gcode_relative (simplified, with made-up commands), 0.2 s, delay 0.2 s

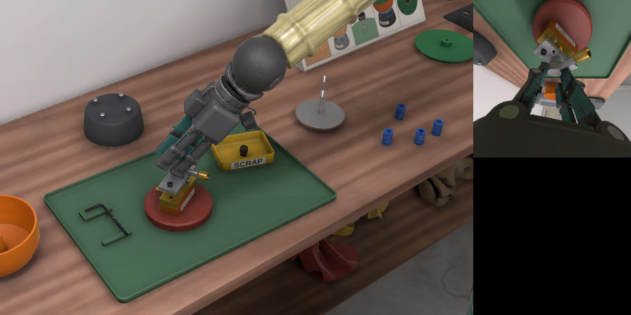R 728 101 127, 42 44 -80, -72 69 1, 25. Camera -2 807 957, 50 -59 -63, -75 -66 3

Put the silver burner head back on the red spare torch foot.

G91 G1 X-0.6 Y-1.0 Z-5.4 A0.0 B0.0 C0.0 S18.7
